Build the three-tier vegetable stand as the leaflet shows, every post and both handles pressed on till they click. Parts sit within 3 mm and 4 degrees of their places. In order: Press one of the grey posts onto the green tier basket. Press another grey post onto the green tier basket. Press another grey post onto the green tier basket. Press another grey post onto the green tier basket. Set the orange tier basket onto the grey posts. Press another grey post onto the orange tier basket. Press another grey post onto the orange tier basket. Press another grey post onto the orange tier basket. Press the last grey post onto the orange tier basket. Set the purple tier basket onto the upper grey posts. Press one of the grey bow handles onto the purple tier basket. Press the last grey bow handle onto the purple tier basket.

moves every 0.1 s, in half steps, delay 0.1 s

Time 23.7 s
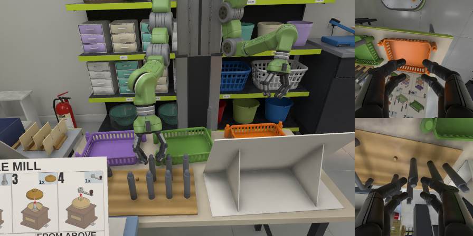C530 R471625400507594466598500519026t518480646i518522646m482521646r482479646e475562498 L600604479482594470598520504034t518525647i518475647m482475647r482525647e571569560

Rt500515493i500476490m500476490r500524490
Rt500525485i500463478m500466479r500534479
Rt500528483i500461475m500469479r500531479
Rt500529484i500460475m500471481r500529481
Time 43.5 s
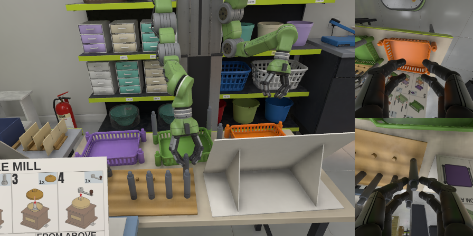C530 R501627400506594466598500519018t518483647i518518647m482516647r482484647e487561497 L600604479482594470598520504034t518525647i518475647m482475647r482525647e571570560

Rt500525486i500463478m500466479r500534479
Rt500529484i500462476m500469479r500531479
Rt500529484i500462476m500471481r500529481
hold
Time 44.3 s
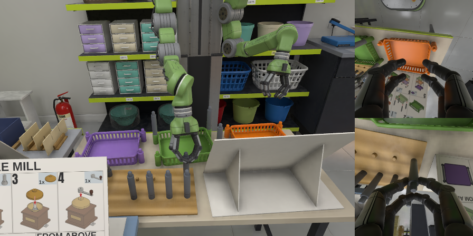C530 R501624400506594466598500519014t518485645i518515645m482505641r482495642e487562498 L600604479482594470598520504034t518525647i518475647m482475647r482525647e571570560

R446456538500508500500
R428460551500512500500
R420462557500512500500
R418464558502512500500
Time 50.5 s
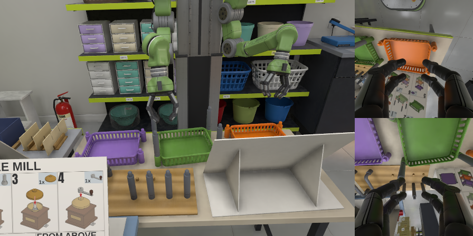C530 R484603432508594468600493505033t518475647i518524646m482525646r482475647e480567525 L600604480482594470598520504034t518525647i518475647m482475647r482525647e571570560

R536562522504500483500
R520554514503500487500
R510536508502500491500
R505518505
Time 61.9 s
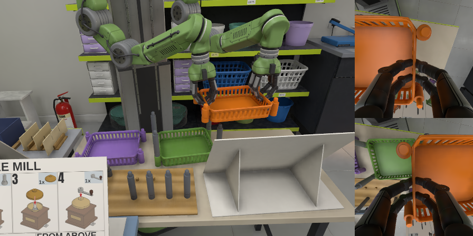C530 R519591440512599502598488512000t518496646i518508646m482507646r482495645e447552472 L574590446500600501599500512000t518504646i518492646m482492646r482504645e528550504

Rr500535476
hold
L498498500
hold
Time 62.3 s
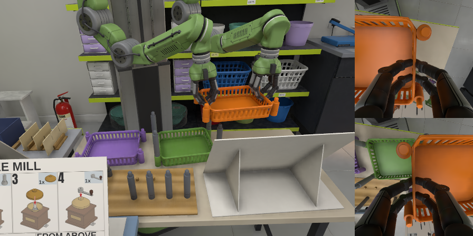C530 R521591440511599501598488513000t518496646i518508646m482507646r482495645e447552471 L575591447499600500599501512000t518504646i518492646m482492646r482504645e528550504

hold
hold
hold
hold
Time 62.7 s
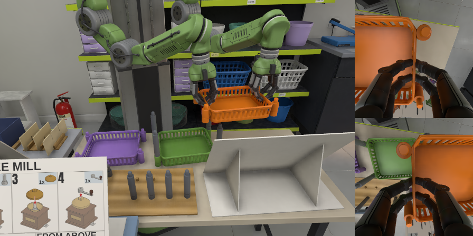C530 R520591440512599502598488513000t518496646i518508646m482507646r482495645e447552471 L575591446499600500599501512000t518504646i518492646m482492646r482504645e528550503

R479500508 L479500508
R454502514500500500500 L454502514
R436504518 L436502520
R428504521 L427502523e462504540
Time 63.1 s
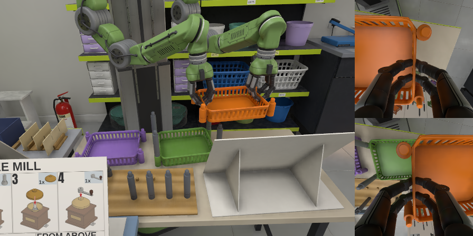C530 R516591441512599502598488513000t518496646i518508646m482507646r482495645e443553473 L571591448499600500599501512000t518504646i518492646m482492646r482504645e525551506

R428504521500500500500e466504515 L427504523e461500544
R430506521e439512530 L429506523
R430508521498500500500e432506535 L430508521
R430506521 L430506521498498500500
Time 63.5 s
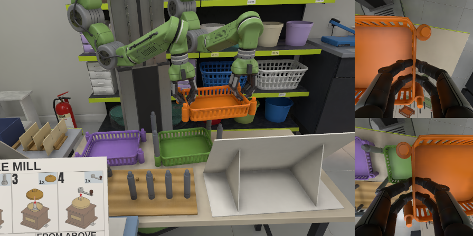C530 R500592445512599501598488513000t518496646i518508646m482507646r482495645e429556479 L555592453500600500599500512000t518504646i518492646m482492646r482505645e517552516

R430508521 L429506523
R427508523 L429506525
R427506523 L429506523
R432506521500500500500 L432506521
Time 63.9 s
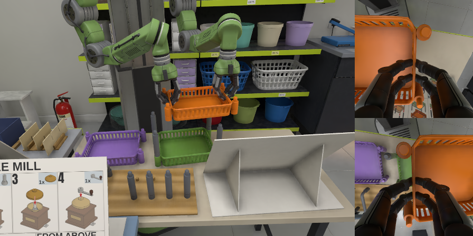C530 R485594450512599501598488514000t518496646i518508646m482507646r482495645e415556488 L540594457500600499599500513000t518504646i518492646m482492646r482504645e511553526

R448514517 L448514517
R469520511 L469520511
R485514505 L487514505
R496504500500500502500
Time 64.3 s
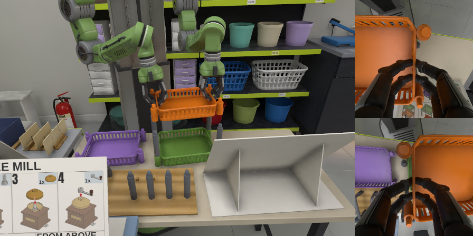C530 R474597454513599501598487514000t518496646i518508646m482507646r482495645e405555495 L528596461500600499599500513000t518504646i518492646m482492646r482504645e510555533

Rr500534477
R500500500 L500500500
Li500541469r500466476
R498500500 L500500498
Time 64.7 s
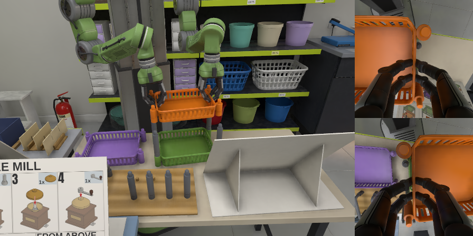C530 R473598453512599500598488514000t518496646i518508646m482507646r482495645e404555495 L528597461500600499599500513000t518504646i518492646m482492646r482505645e510555533

R501502490 L501504490
R502508478 L502508478
R503510472 L503510472
R503510472 L503510472
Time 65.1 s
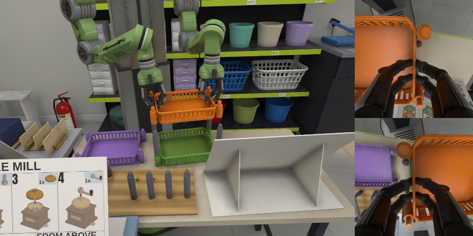C530 R473599451512599500598488514000t518496646i518508646m482507646r482495645e406556495 L528598458500600499599500513000t518504646i518492646m482492646r482505645e511556531

R502508476 L502508476
R502506482 L502506482
R499504490 L501504490
R498504498 L500504498
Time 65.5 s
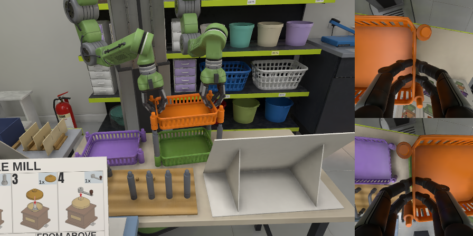C530 R474601446512599501598488514000t518496646i518508646m482507646r482495646e410556494 L529600453500600500599500513000t518504646i518492646m482492646r482505645e512557526

R500510502 L500508502
R500514502 L500514502
R498516502 L500516502
R498516502 L500516502
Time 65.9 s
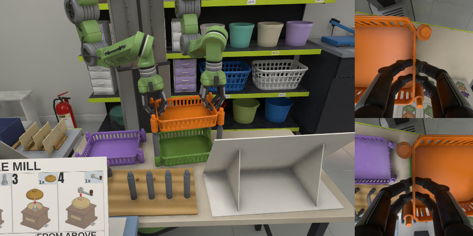C530 R474603445512599501598488514000t518496646i518508646m482507646r482495646e410557494 L529603452500600499599500513000t518504646i518492646m482492646r482505645e512558526

L500510500
hold
hold
R500506502 L500504502
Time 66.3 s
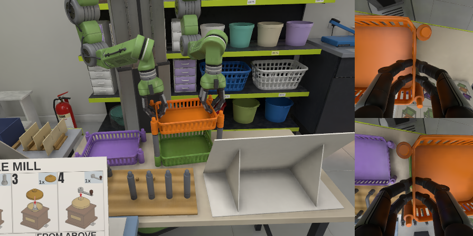C530 R474605445512599501598488514000t518496646i518508646m482507646r482495646e409557494 L529605452500600500599500513000t518504646i518492646m482492646r482505645e512559526

R500512502t500522486i500467478m500467478r500527484 L500512502t500477486i500533479m500531481r500474484
Rt500508496i500488494m500488494r500510495 Lt500492496i500512495m500512495r500490496
Rt500499500i500501500m500501500r500499500 Lt500501500i500499500m500499500r500500499
R498504500t500499500i500501500m500501500 Lt500501500m500499500r500501500
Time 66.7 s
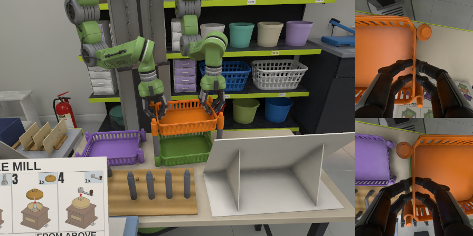C530 R474607445512599501598488514000t518495646i518508646m482508646r482494646e409558494 L529607453500600499599500513000t518505646i518492646m482492646r482505646e512559526

Rt500499500i500501500m500501500r500499500 Lt500501500i500499500m500499500r500501500
Rt500498500i500501500m500501500r500498500 Lt500502500i500498500m500498500r500501500
Rt500494500i500505500m500504500r500494500 Lt500506500i500495500m500495500r500505500
Rt500488500i500512499m500512499r500488500 Lt500513500i500488500m500488500r500512500
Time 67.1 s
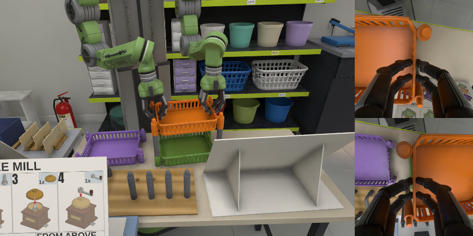C530 R474607445512599501598488514002t518493646i518511646m482510647r482492646e409558494 L529607453500600499599500513002t518507647i518489647m482489647r482508646e512559527

R500498502t500484501i500515500m500515500r500484501 Lt500516500i500485500m500485500r500516500
Rt500488500i500510500m500511500 Li500490500m500490500
hold
Rr500497500
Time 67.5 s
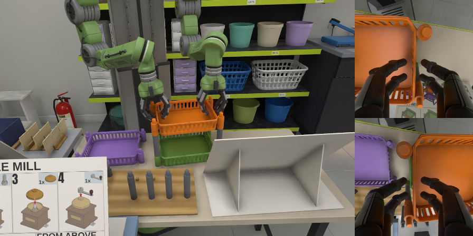C530 R474607445512599500598488514031t518477647i518524646m482524647r482478647e409558494 L529607453500600499599500513031t518523647i518476646m482476647r482522646e512559527

hold
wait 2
L500498500
R498494502 L500494500
R496476502 L500476502498498500500
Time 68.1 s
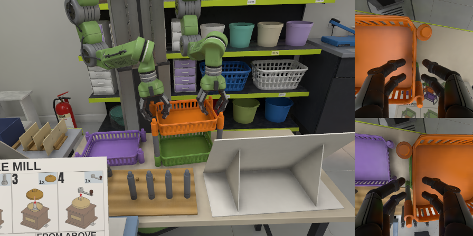C530 R474607445512599500598488514034t518475646i518525646m482525647r482475647e409558494 L529606452500600499599500513034t518525647i518475646m482475647r482524646e512559527

R494458499 L498456500498494500500
R489450487500498498500 L491448485496490500500
R483450472500496498500 L482452464494486499500
R475456445498494498500 L470466437492478497500
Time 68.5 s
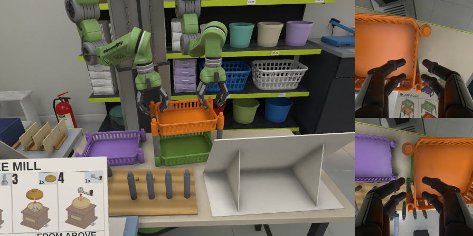C530 R472598443513599500598487515034t518475646i518525646m482525647r482475647e410556494 L528597450500600497598500519034t518525647i518475646m482475647r482524646e513557525

R468468422498494498500 L462480414490472497500
R463476410498494496500 L457488403488470497500
R457482409498492496500 L458494401486470497500
R444500420496490496500 L457504403486470495500
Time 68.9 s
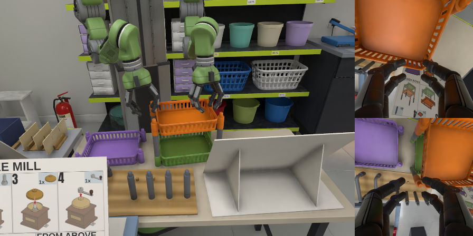C530 R465591426517599500597484520034t518475646i518525646m482525647r482475647e418554490 L520593431505599490592499539034t518525647i518475646m482475647r482524646e514558511

R432522437496490496500 L455512405486470495500
R425544462496492496500 L455522409487470493500
R423558484496492496500 L457532411487468493500
R426568501496492496500 L460540414487468493500
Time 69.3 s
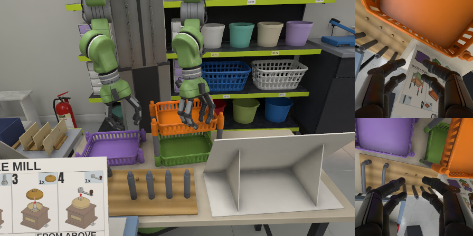C530 R450597414521598501594480527034t518475646i518525646m482525647r482475647e421554486 L510597410514598484581498559034t518525647i518475646m482475647r482524646e511558495

R431574509496492496500 L462546414487470493500
R432576513496492498500 L464550416487472493500
R434574513496494498500 L465548424487474493500
R440564512498494498500 L475542447490480495500
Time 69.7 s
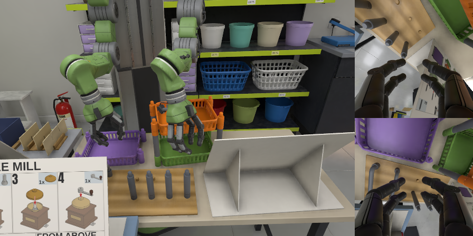C530 R435614415525597500591477533034t518475646i518525646m482525647r482475647e422557492 L502608390524595481565498576034t518525647i518475646m482475647r482524646e505553479

R449554511498494498500 L485534470492488497500
R465538509 L495520489
R481520506
R494506503
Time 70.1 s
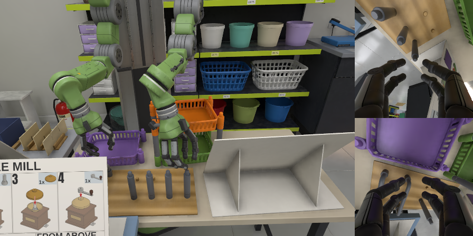C530 R425624416527596500590475536034t518475646i518525646m482525647r482475647e424559492 L499613384528594480558500581034t518525647i518475646m482475647r482524646e501549471

R500500504
R502500502500500500500 L502498500
hold
R500498502 L502502500
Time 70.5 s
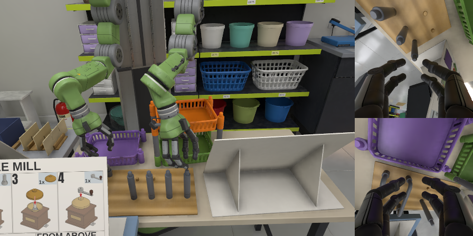C530 R424625417527596500590475536034t518475646i518525646m482525647r482475647e424559492 L500613384528594480559500581034t518525647i518475646m482475647r482524646e501549472

L506520499
L513538495500498500500t500498500i500502500m500502500r500499500
L517546496t500495499i500507499m500507499r500494499
L515542493t500498500i500502500m500502500r500499500
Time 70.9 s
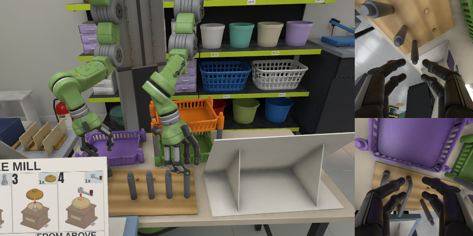C530 R424625417527596500590475536034t518475646i518525646m482525647r482475647e424559492 L501619383528594480558500582032t518524647i518476646m482476646r482524646e501548470

L513538493t500494500i500505500m500506500r500495500
L511530495t500490501i500509501m500509501r500491501
L506518499t500494498i500509497m500509497r500492498
Lt500484493i500525489m500524489r500476490
